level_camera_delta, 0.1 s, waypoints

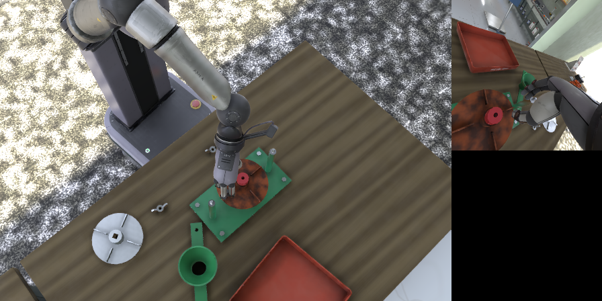R 17 966 308, 8 100 -2, -26 0 -97, 33, tips 12 17 104, 20 62 105, 5 62 105, -8 34 55. Base. Camera 1139, 0 93 37, 100 0 0

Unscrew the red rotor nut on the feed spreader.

R526528525502501507501t500500500i500500500m500500500r500500500 B500500500
